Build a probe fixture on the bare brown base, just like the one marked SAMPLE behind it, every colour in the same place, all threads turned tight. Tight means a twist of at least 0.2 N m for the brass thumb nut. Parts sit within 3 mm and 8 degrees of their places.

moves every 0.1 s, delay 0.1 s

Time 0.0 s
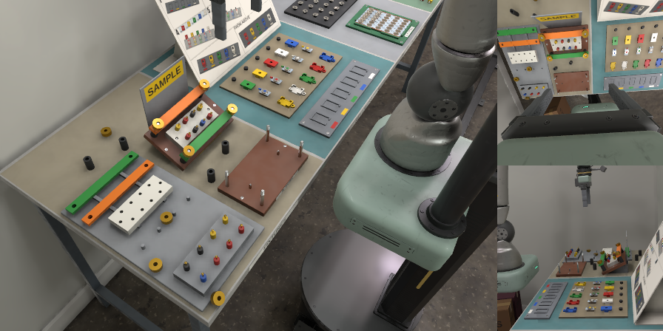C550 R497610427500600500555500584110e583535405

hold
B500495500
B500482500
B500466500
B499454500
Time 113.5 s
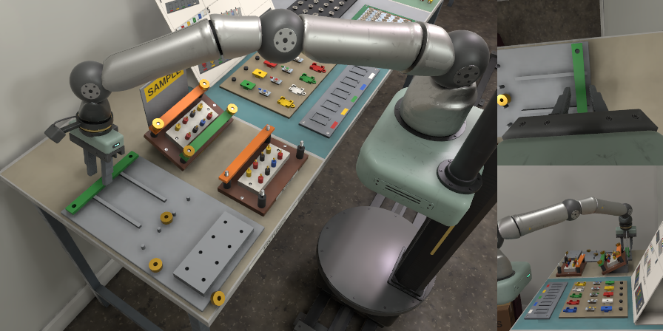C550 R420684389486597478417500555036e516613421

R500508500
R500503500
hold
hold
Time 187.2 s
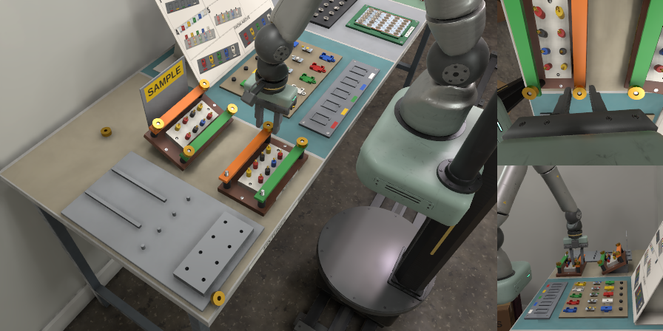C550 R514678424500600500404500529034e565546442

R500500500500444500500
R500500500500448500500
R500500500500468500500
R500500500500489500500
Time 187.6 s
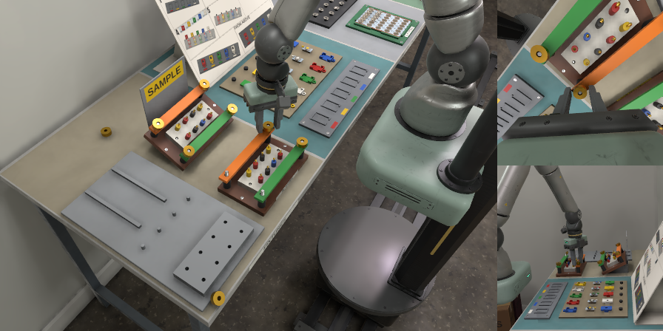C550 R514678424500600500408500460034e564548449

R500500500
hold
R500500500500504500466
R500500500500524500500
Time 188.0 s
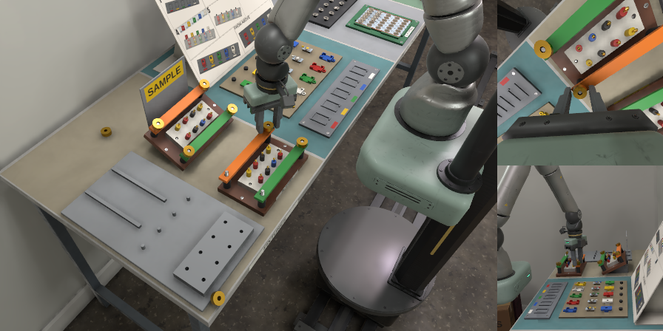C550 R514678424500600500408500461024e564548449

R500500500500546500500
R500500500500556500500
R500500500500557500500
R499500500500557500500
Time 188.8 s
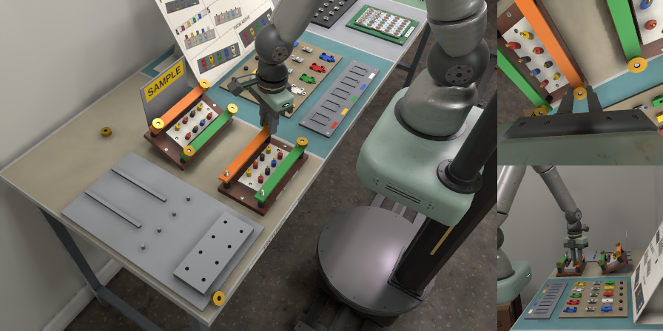C550 R514678424500600499467501594023e565545434

R499500501501557500500
R499500501500558500500
R499500501500558500500
R499500501500557500500
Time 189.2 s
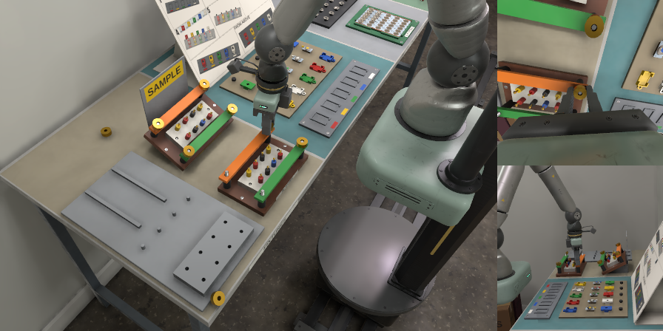C550 R514678424500600500542500591023e565545429

R499500501501557500500
R499500501501557500500
R499500501500555500500
R500500500500488500500
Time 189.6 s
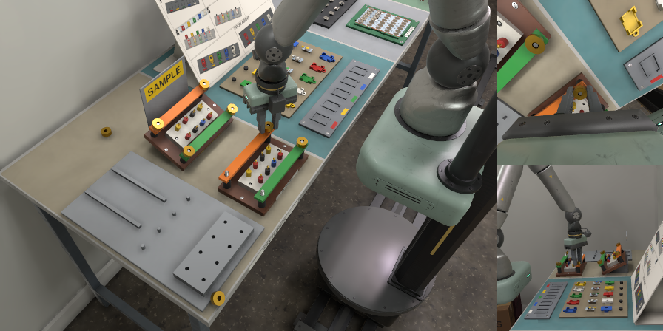C550 R514678424500600500598500519026e565545421

hold
hold
hold
hold
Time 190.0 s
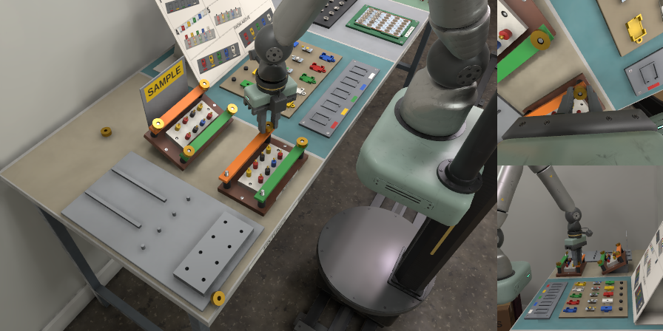C550 R514678424500600500588500548023e565545424

R501500499500524500500
R501500499500549500500
R501500500500559500500
R501500501500555500500
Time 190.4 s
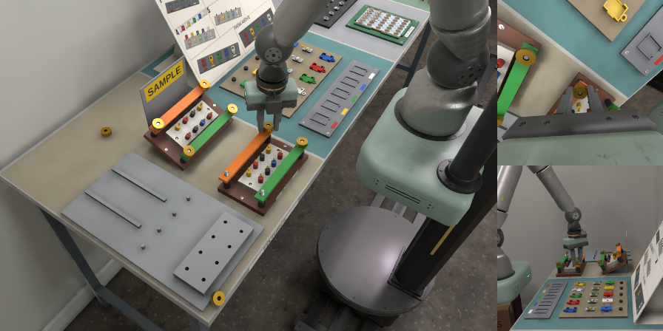C550 R514678424500600500600500492025e566545419

R501500501500535500500
hold
hold
hold
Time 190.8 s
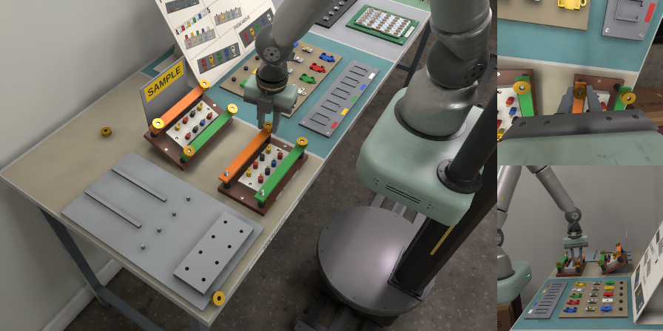C550 R514678424500600500593500463024e566545417

R501500500500501500516
R501498500
R501490500
R499483497501498500500
R496481485502493502500
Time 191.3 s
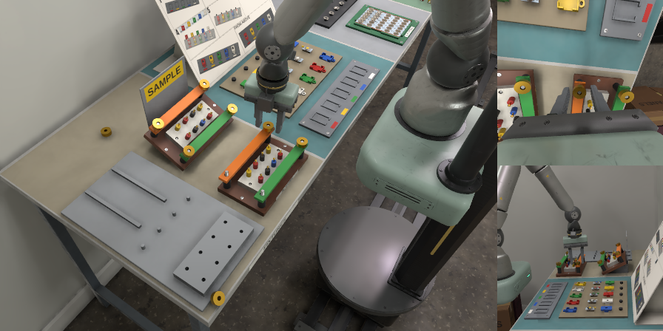C550 R514676424500600500592500462040e567544417

R492482470503488505500
R488487455505482507500
R485492445507477509500
R484497439509474509500
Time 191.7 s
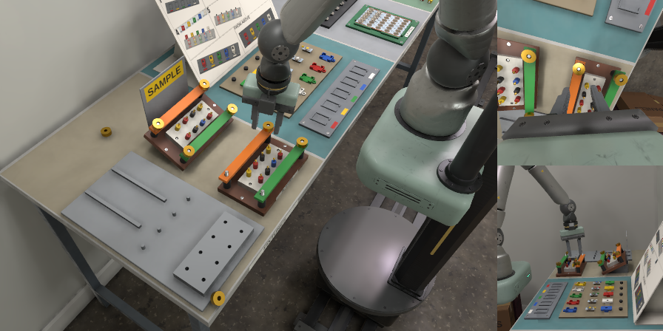C550 R511669412493600504597508479040e574542413

R484499438510474509500
R484502438511475509500
R484504438512475508500
R484506438513475507500
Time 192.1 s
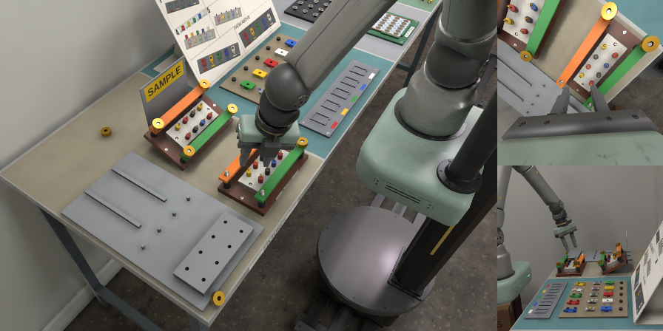C550 R503668382474596514594522525040e576547393

R484507439514476507500
R485508439515477507500
R484510439516477506500
R484512439517478505500
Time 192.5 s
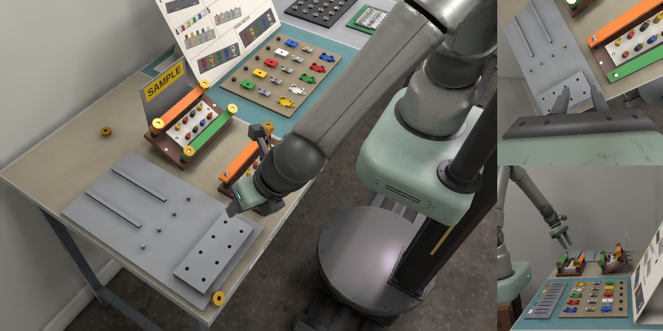C550 R497671358460589522579522557040e577556377

R485514441517479505500
R487515447516481504500
R488517457514485503500
R491517471510490502500
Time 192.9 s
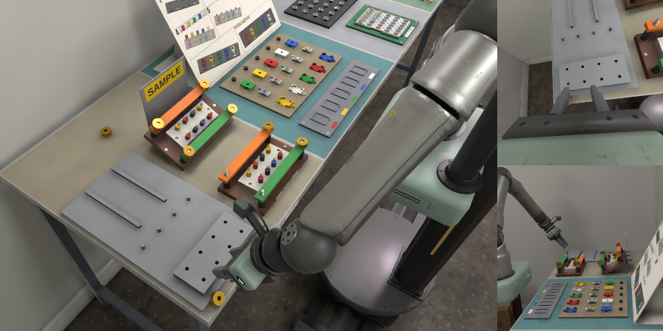C550 R490678330446579529553506584040e576576356

R496515483505494501500
R498508493502497501500
hold
hold
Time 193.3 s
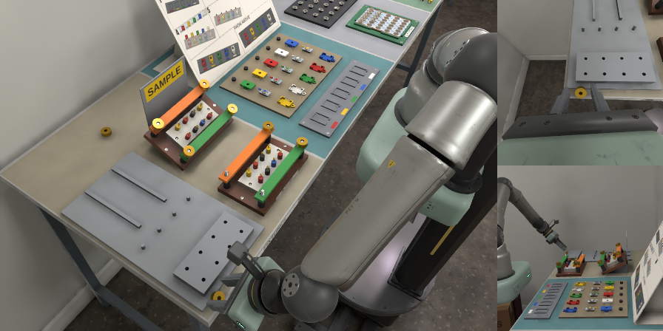C550 R488683323442575531547500588040e575582352

hold
hold
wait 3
R499506501500501500500
R498513501500501499500
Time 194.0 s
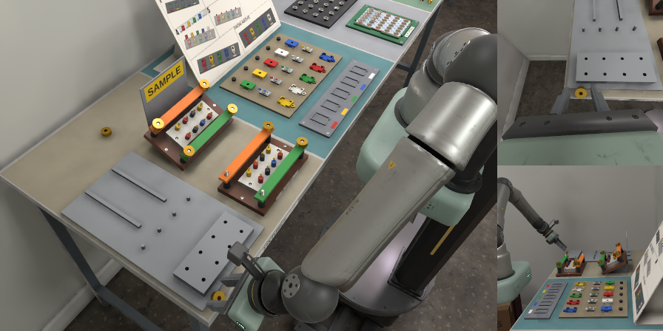C550 R488683324442575531547500588040e575582352

R498516501
R500514501
R500509500
hold
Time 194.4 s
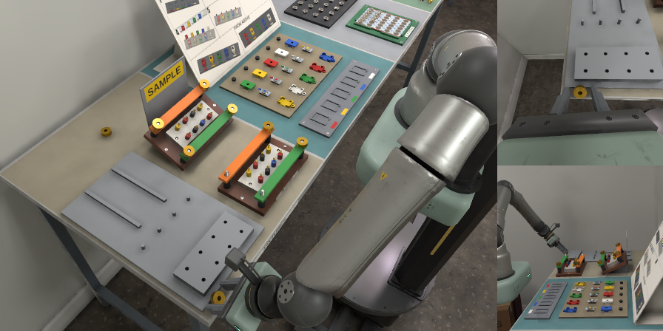C550 R488690324443576531547499588040e574587351

hold
hold
R500500500500500500481
hold
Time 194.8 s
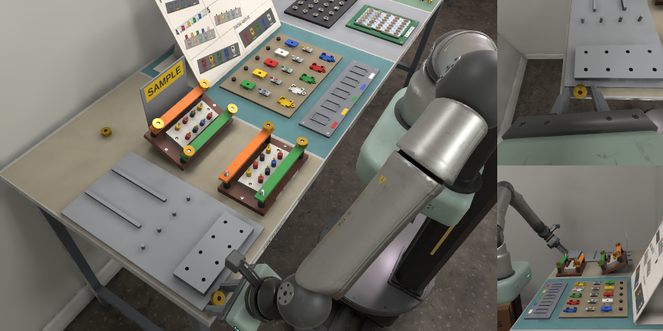C550 R487690324443576531547500588023e574587351

hold
hold
R500500500500500500496
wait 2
R501491501501498499500
R502482504503495497500
R504479509508487492500
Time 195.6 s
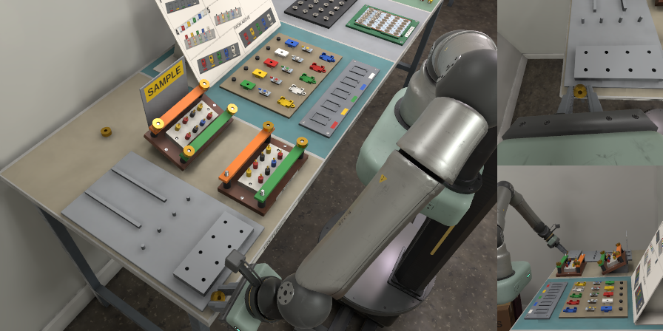C550 R488687324443576531545498589024e574583352

R505481514513479487500
R507483517515473484500
R508485518516469482500
R508487520517465482500
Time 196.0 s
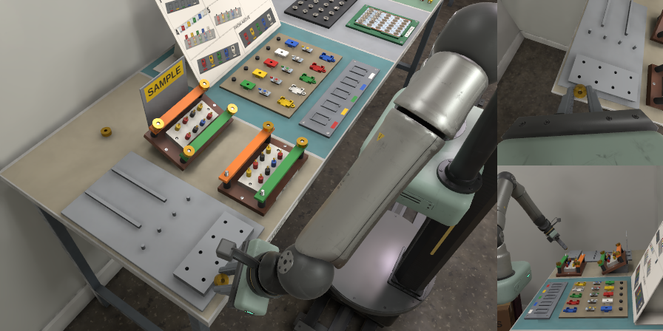C550 R490680330448580528517478596024e571574360

R509489522518463481500
R510490523518460481500
R509490523516458481500
R510491523515456481500
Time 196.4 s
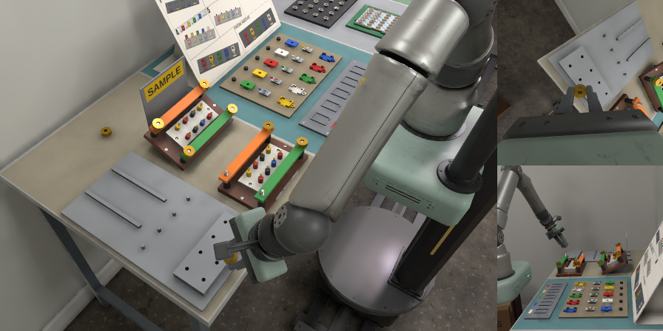C550 R494674340458588522448457574024e564561379

R510492524514455482500
R510493523513455483500
R509494523511455484500
R509495523509455485500
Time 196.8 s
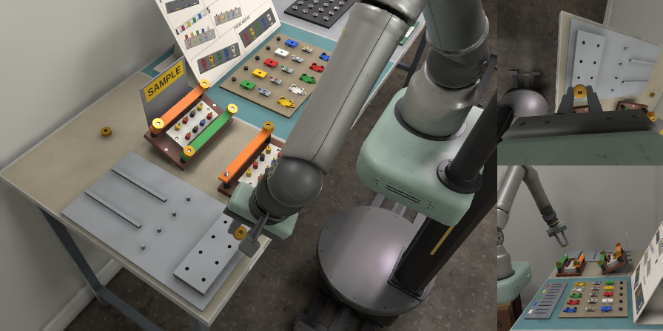C550 R499671350470594516407467514024e559555395

R510495523508455486500
R510496522507455487500
R509496522506454487500
R509497523504453488500
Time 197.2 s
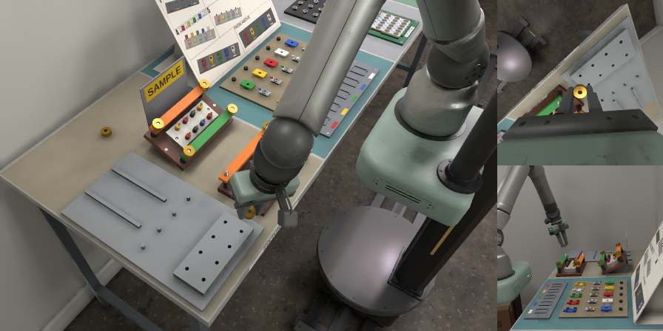C550 R503669360481598510416489448024e556552411

R510497523502452488500
R510498523501452489500
R509499522500453490500
R508501519499458492500
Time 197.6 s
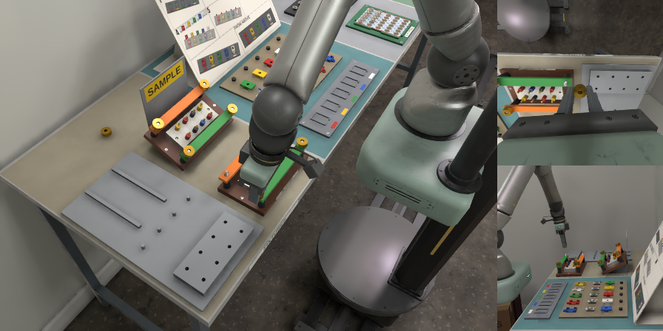C550 R507668369492600504462500407024e554552423

R506504516498467494500
R504511509499481497500
R502516503
R500512500500499500500
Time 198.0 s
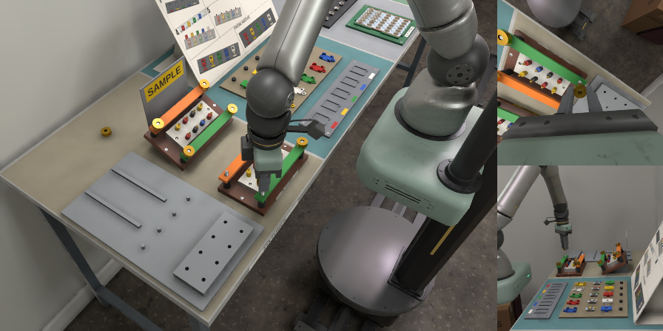C550 R510671376500600500511500401024e550555433

hold
hold
hold
hold
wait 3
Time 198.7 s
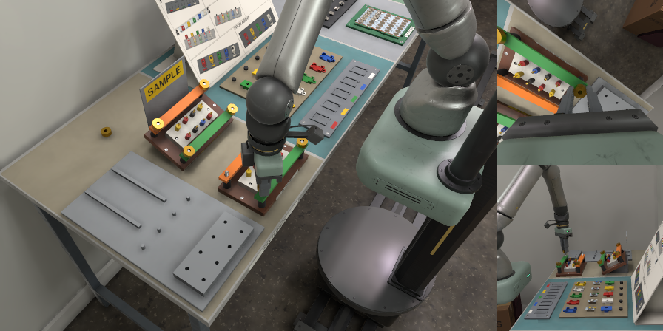C550 R509673376500600500511500401024e549556433

R500501499
R500502499
R500503500
R500504501
R499504500
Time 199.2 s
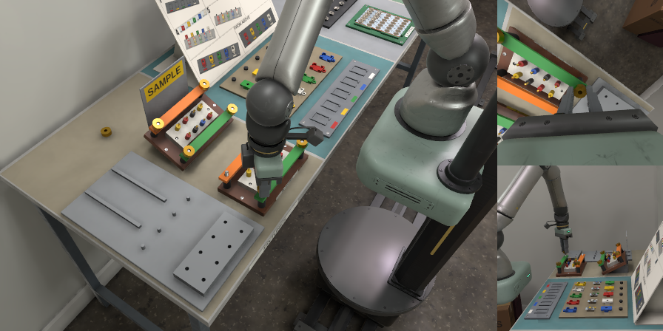C550 R510674376500600500511500401024e548556433

R499504500
R500504500
R500503500
hold
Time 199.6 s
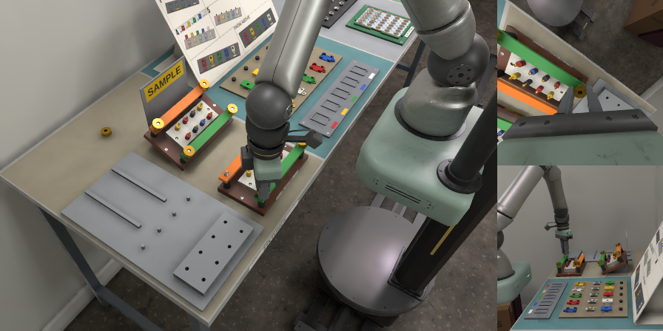C550 R509676376500600500511500401024e548557432

hold
R500501500500524500500
R500501500500547500500
R500501500500555500500
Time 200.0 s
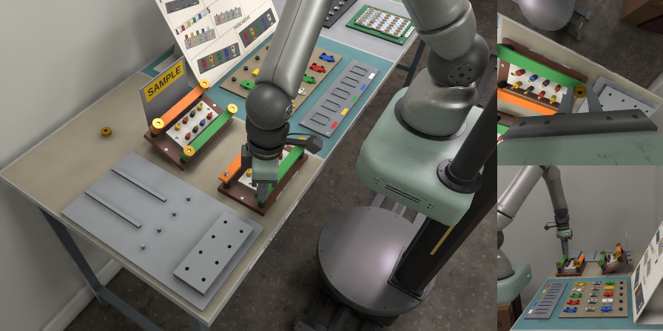C550 R509676376500600500476500403024e549555429

R500501500500557500500
R500501500500557500500
R500501500500556500500
R500501500501556500500
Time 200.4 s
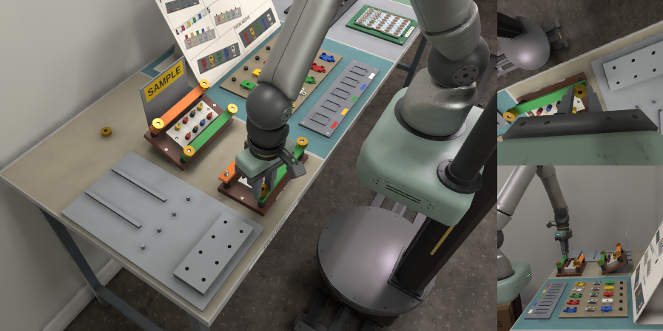C550 R509676376500600500411500455024e554552421

R500501500501556500500
R500501500500556500500
R500501500500557500500
R500501500500557500500
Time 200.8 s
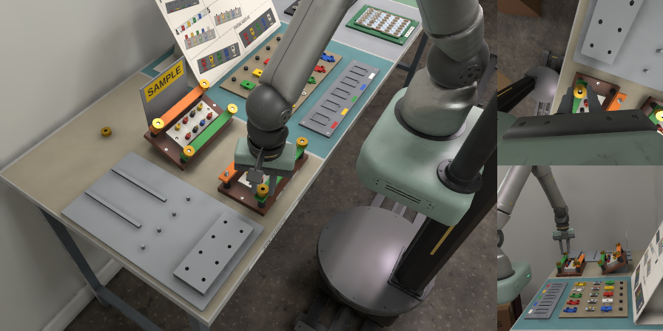C550 R509676376500600500404500527024e557551416

R500501500500556500500
R500501500500556500500
R500501500500556500500
R500501500500556500500
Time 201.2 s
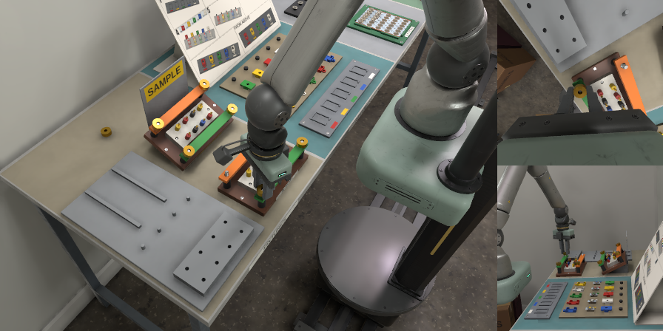C550 R509676376500600500458500591024e560550409

R500501500500556500500
R500501500500557500500
R500501500500557500500
R500501500500556500500
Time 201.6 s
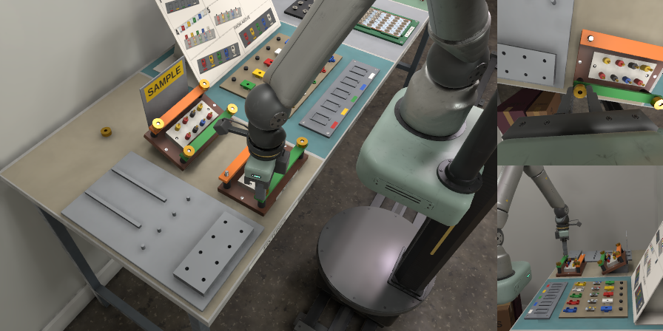C550 R509676376501600500551500586024e564550402

R500501500500556500500
R500501500500556500500
R500501500500556500500
R500501500500556500500
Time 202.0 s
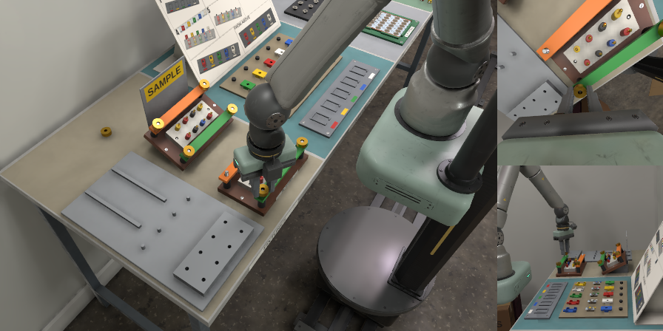C550 R509676376500600499598500519024e567550395

R500501500500556500500e510504480
R500501500501556500500
R500501500501553500500
R500501500500533500500
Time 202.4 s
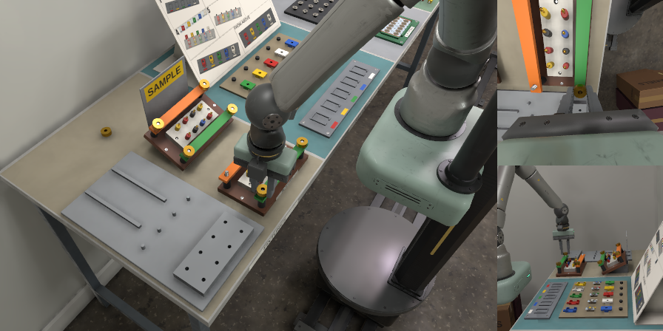C550 R509676376500600500580500440024e571552387

R500501500500511500500
hold
hold
R501501500500475500510
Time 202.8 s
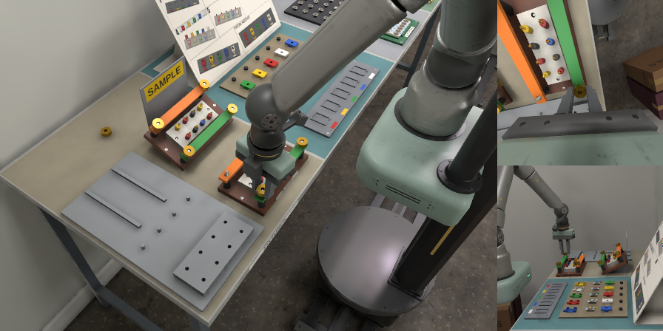C550 R509676376500600500573500432024e572552386

R501501500500450500500
R500500500500441500500
R500500499500440500500
R500500500500440500500
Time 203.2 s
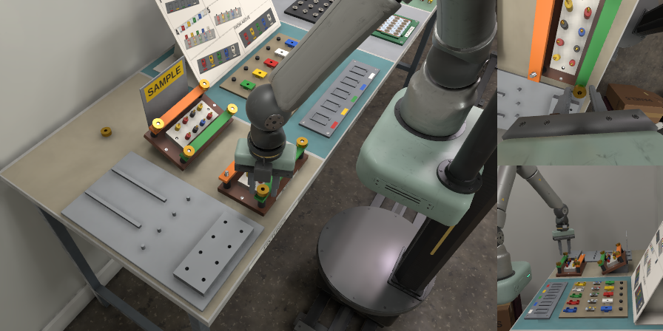C550 R510676376500600500600500507034e568551393

R499500500500441500500
R499500500500442500500
R500500500500441499500
R500500500500441499500
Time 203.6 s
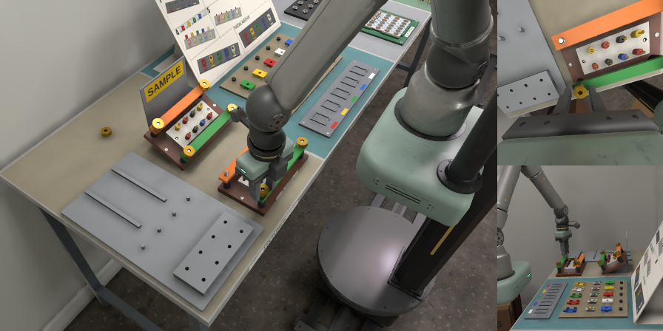C550 R509676376500600500566500575034e565550399

R500500500500441500500
R500501500500441500500
R500501500500441500500
R500500500500441500500
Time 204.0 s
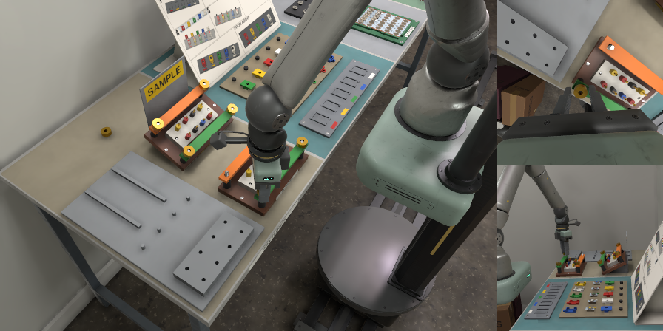C550 R509677376500600500471500596034e561550407

R501500500500441500500
R500501500500441500500
R500501500500442499500
R500500500500442500500
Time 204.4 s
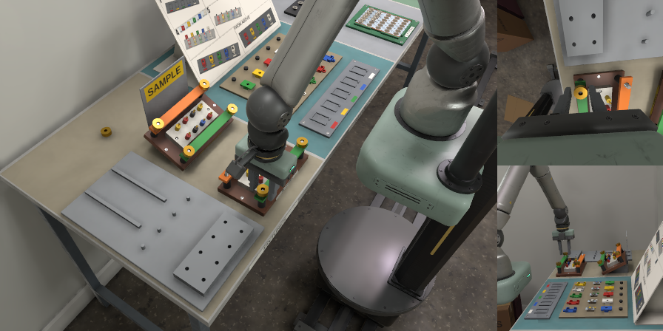C550 R510677376500600500407500537034e557551414

R500500500500441500500
R500500501500441500500
R500500500500441500500
R500500500500441500500
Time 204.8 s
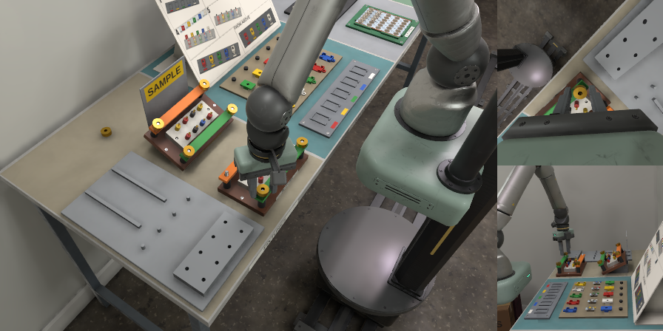C550 R510677376500600500413500451034e553553422

R500501500500441500500
R500501500500441500500e490507516
R500501500500442500500
R500500500500442500500
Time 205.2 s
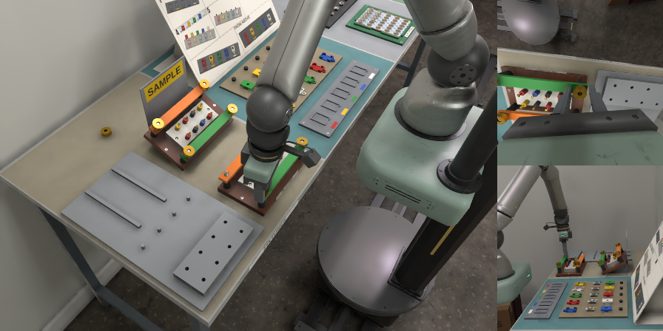C550 R510677376500600500484500401034e548556430

R500500500500445500500
R500500500500466500500
R500500500500488500500
hold
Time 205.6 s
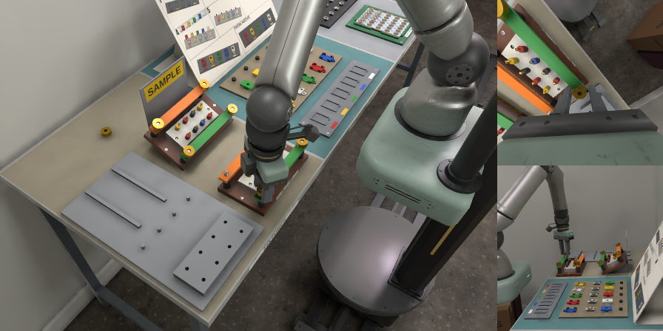C550 R509677376500600500536500407034e545560435

hold
R500501500500525500486
R500500500500550500500
R500500500500559500500
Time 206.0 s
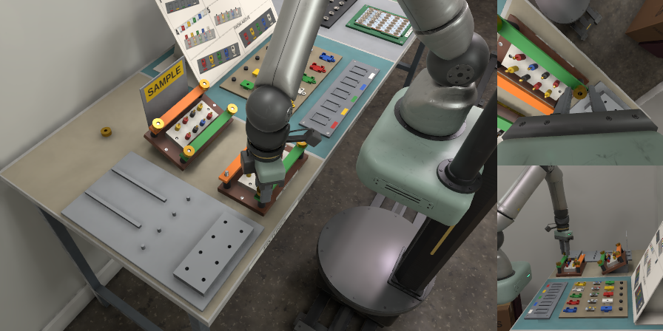C550 R510677376500600500512500401024e546559434

R500500500500559500493
R500500500500559500500
R500500500500559500500
R500500500500559500500
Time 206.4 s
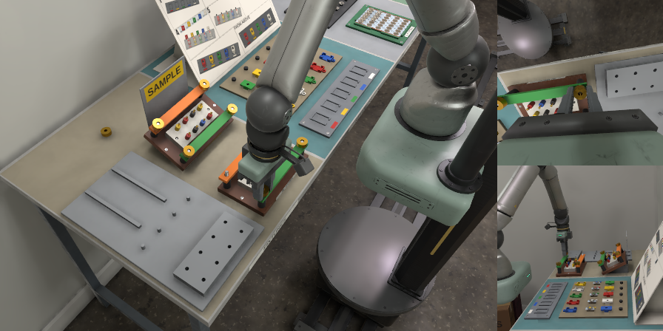C550 R509677376500600500422500437023e552554423

R500499500500559500500
R500499500500559500500
R500499500500559500500
R500499500500559500500
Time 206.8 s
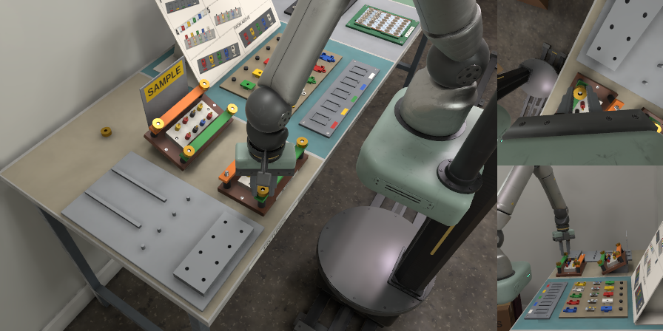C550 R509677376500600500402500522023e556552416

R500499500500559500500
R501499500500559500500
R501499500500559500500
R501499500500559500500
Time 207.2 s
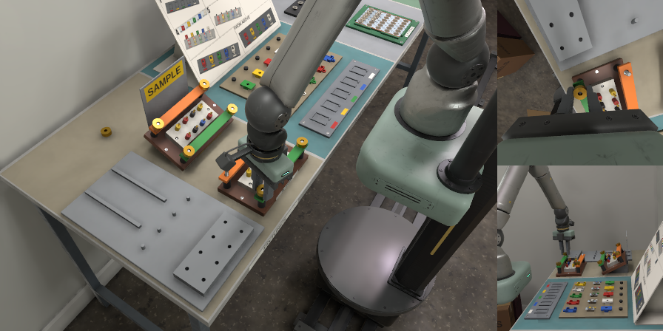C550 R509677376500600500446500584023e559551410

R501500500500559500500
R501500500500559500500
R501500500500559500500
R501500500500559500500e511501481
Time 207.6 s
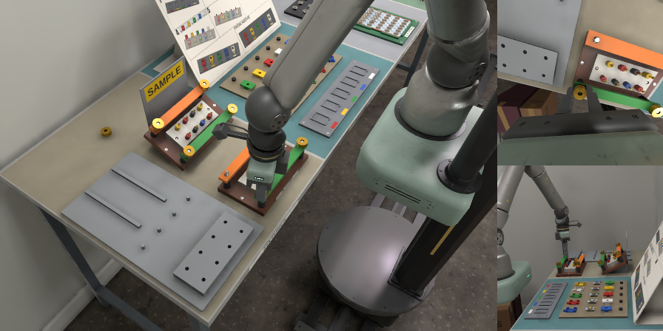C550 R509677376500600500543500590023e563550402

R501500500500559500500
R501500500500559500500
R501500500500559500500
R501500500500559500500
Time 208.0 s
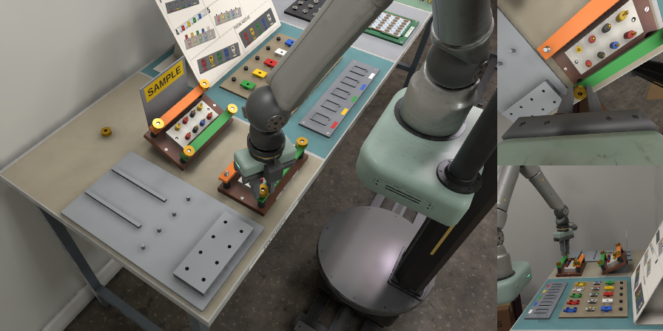C550 R509677376500600500597500522023e567551394

R501500499500558500500
R501500499500559500500
R501500500500555500500
R500499500500534500500
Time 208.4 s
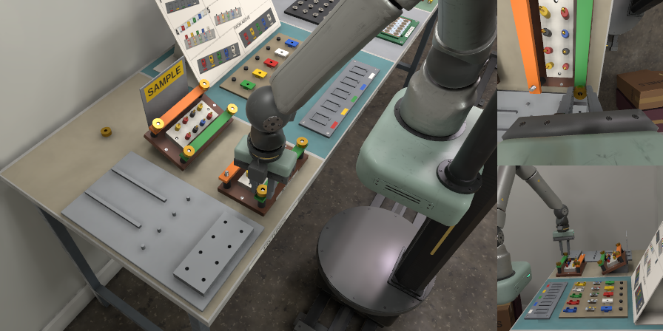C550 R509677376500600500580500440023e571553387

hold
hold
R500499499500500500500
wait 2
R500499500500475500510
